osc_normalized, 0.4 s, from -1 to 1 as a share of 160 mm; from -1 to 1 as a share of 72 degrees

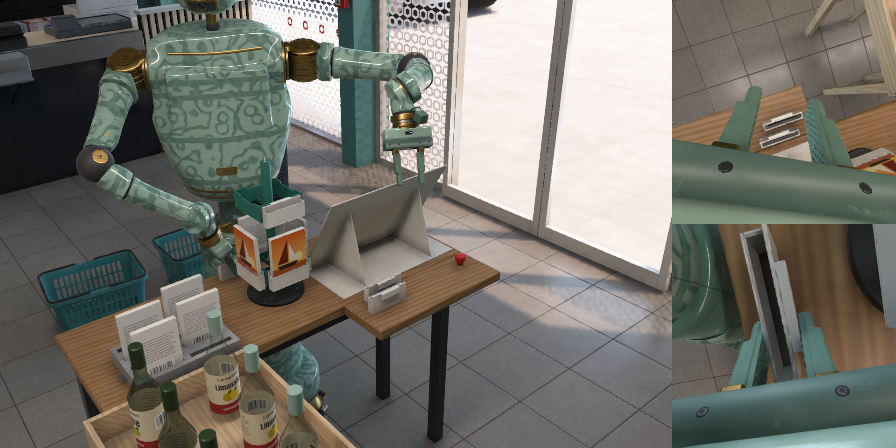R 249 -10 787, -21 35 -91, 86 51 0, 27. L 519 445 1139, 47 0 -88, 0 -100 0, 40. Base. Camera 1939 118 1772, -89 9 -46, 12 99 -3

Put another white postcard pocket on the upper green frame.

[-0.007, -0.004, 0.077, 0.000, 0.000, 0.000, 0.61, 0.000, 0.000, 0.000, 0.000, 0.000, 0.000, 0.26, 0.000, 0.000, 0.000]
